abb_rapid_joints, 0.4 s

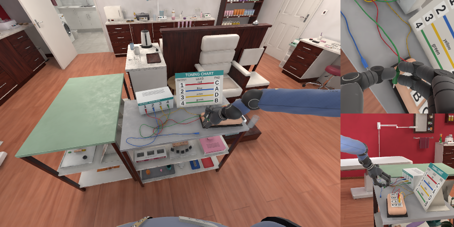R joints 92 63 -112 129 -40 -34 164, 709 -253 112, 56 23 -79, 78 -46 42, 3, tips 0 -14 159, 15 11 160, -15 12 161. Torso joints 778. Base. Camera 137 -9 746, 70 -1 -71, -2 -100 0
MoveAbsJ [91.9,63.3,-111.8,128.6,-40.4,-34.0,163.9], vmax, fine, tool0;
g_MoveTo 2.6;
Set_thumb [0.0,-13.8,159.0];
Set_index [15.2,11.0,160.4];
Set_middle [-15.2,11.6,161.0];
Set_torso [778.3];
Set_base [0.0,0.0,0.0];

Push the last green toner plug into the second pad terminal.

MoveAbsJ [81.4,75.2,-112.0,130.3,-4.0,-36.1,152.4], vmax, fine, tool0;
g_MoveTo 0.5;
Set_thumb [0.0,-7.2,155.4];
Set_index [15.2,6.5,158.4];
Set_middle [-15.2,6.6,158.0];
Set_torso [777.2];
Set_base [-0.1,-0.1,0.0];
